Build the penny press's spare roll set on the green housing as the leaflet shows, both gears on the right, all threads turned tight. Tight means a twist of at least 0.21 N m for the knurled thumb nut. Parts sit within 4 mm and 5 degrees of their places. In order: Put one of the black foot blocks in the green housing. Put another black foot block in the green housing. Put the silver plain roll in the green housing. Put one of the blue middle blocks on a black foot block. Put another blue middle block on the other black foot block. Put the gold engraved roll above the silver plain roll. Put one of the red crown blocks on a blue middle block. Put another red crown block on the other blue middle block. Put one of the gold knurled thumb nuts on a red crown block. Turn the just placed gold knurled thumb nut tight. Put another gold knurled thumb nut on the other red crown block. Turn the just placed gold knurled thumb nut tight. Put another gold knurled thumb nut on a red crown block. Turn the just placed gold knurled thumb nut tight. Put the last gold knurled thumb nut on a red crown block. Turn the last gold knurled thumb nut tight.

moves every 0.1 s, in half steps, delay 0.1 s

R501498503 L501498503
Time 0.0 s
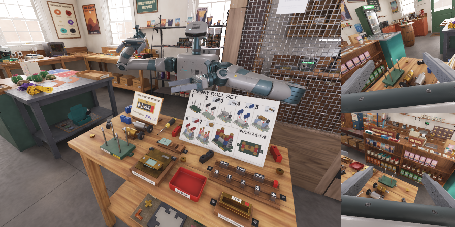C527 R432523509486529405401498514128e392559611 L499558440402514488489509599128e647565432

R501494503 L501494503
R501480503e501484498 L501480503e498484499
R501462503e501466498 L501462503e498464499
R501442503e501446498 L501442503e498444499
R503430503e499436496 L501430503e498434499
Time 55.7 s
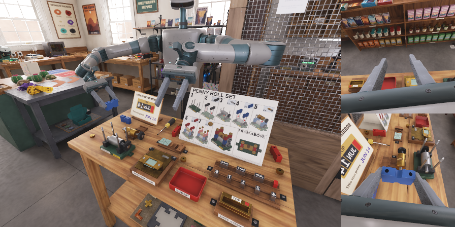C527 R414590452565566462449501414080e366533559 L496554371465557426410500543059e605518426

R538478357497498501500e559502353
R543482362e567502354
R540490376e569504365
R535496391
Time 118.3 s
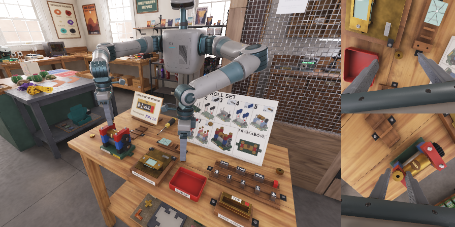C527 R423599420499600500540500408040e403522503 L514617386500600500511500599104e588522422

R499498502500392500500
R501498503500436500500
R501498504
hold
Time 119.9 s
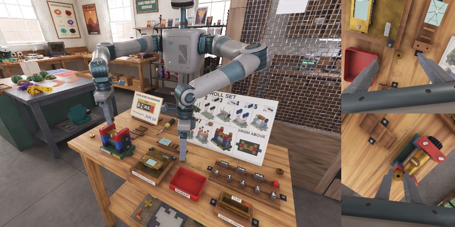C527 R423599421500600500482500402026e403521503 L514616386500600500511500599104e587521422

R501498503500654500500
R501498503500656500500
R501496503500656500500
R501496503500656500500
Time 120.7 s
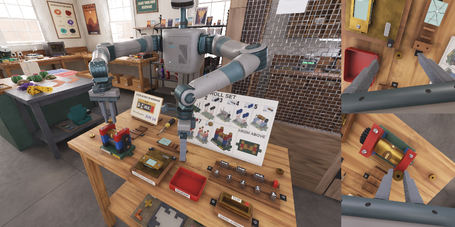C527 R423599421500600500404500527026e403522503 L514617386500600500511500599104e588521422

R501496503500656500500
R501496503500656500500
R501496503500656500500e506496494
R501496503500654500500
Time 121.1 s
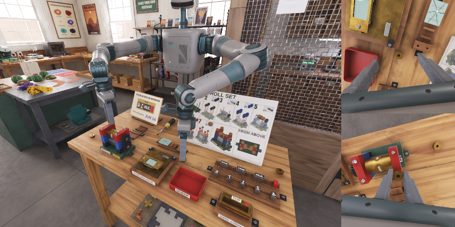C527 R423599421500600500456500590026e402522503 L514616386500600500511500599104e588521422

R501496503500654500500
R501496503500654500500
R501496503500654500500
R501496503500648500500
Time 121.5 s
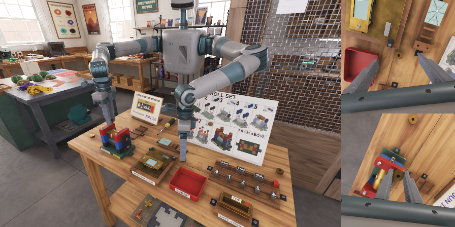C527 R423599420500600500536500593026e402521503 L514617386500600500511501599104e588522422

R501496503500608500500
R501496503500564500500
hold
hold
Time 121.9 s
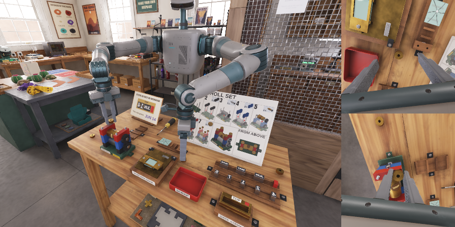C527 R423600420500600500581500559026e402521503 L514616386500600500511500599104e588522422

hold
hold
R501496503500490500510
R501496503500476500500
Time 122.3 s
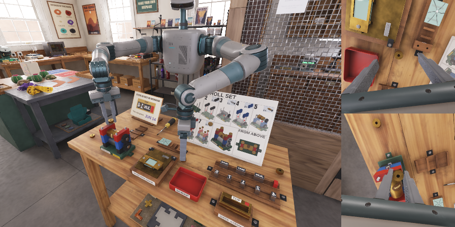C527 R423600420500600500582500557026e402521503 L514616386500600500511500599104e588522422

R501496503500438500500
R499498504500398500500
R499498504500366500500
R499498504500352500500
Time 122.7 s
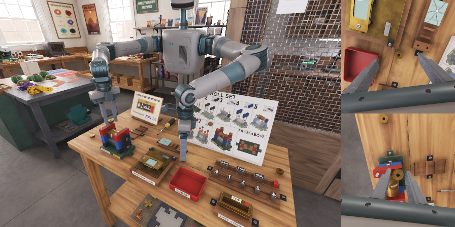C527 R424599420500600500558500582036e403521503 L514617386500600500511500599104e588522422

R499498504500348500500
R499498504500346500500
R499498504500346500500
R499498504500346500500
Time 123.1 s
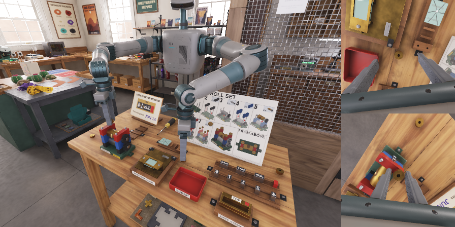C527 R423599420500600500480500598036e403521503 L514617386500600500511500599104e588522422

R501498504498346499500
R501498504498346499500
R499498504500344500500
R499498504500344500500
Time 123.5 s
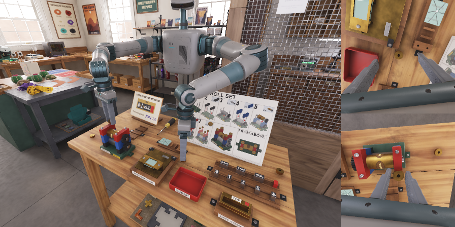C527 R423599420500600500414500551036e402522503 L514617386500600500511500599104e588522422

R499498502500344500500
R501498503501346498500
R501496504500346500500
R501496504500346500500
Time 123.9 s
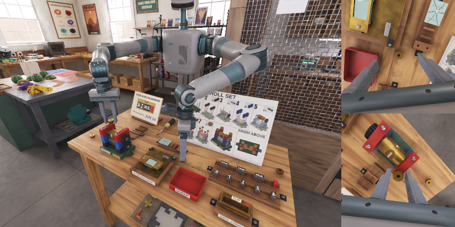C527 R423599420500600500405500470036e403522503 L514617386500600500511500599104e588522422

R499498504500346500500
R499498504500346500500
R499498504500346500500
R499498504500344500500
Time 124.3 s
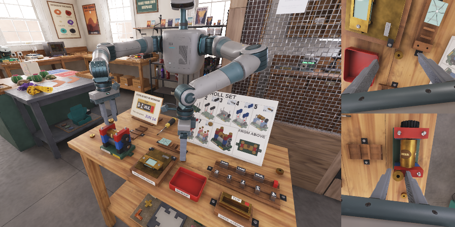C527 R423599420499600500458500409036e403522503 L514617386500600500511500599104e588522422

R499498504500344500500
R499498504500346500500
R499498504500346500500
R499498502500346500500
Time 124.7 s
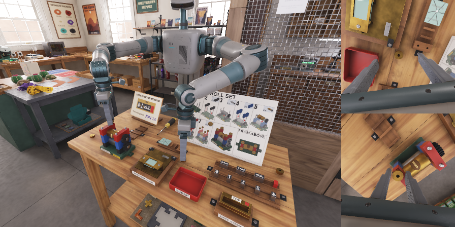C527 R423599420499600500539500408036e402522503 L514617386500600500511500599104e588522422

R501498503500346500500
R501498503500352500500
R501498504500392500500
R499498504500436500500
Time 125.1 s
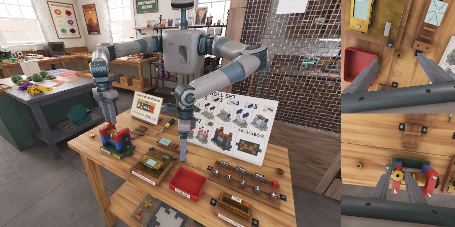C527 R423599420500600500594500465036e402522503 L514617386500600500511500599104e588522422

hold
hold
hold
hold
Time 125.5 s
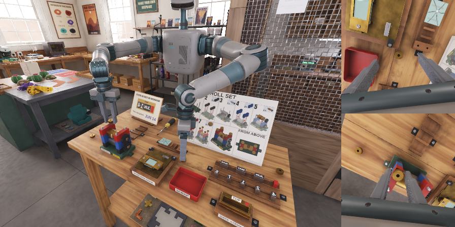C527 R423599420500600500599500483036e402522503 L514617386500600500511500599104e588522422

R501498504500508500464
R501498504500524500500
R501498504500562500500
R501498504500602500500e508498494
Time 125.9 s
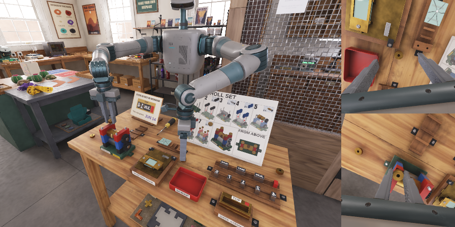C527 R423599420500600500597500477026e402522503 L514617386500600500511500599104e588522422

R501498504500632500500
R501498504500646500500
R501498504500652500500
R501498503500654500500
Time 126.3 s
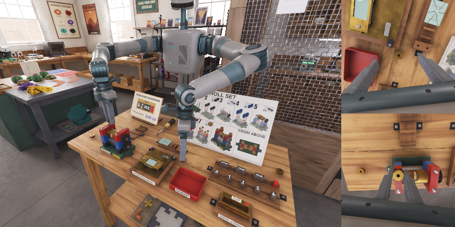C527 R423599420499600500561500421026e403521503 L514617386500600500511500599104e588522422

R503498503500656500500
R503498503500656500500
R503498503500654500500
R501498503500654500500
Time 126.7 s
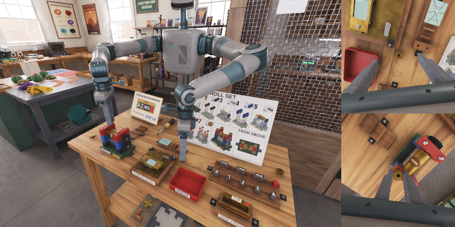C527 R423599421500600500482500402026e403522503 L514616386500600500511501599104e588522422

R501498503500654500500
R501498503500656500500
R501498503500656500500
R501498503500656500500
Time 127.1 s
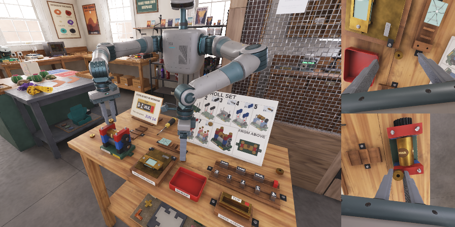C527 R423599421500600501415500447026e403522503 L514616386500600500511501599104e588522422

R502498501500654500500
R502498501500654500500
R502498501500654500500
R502498501500654500500
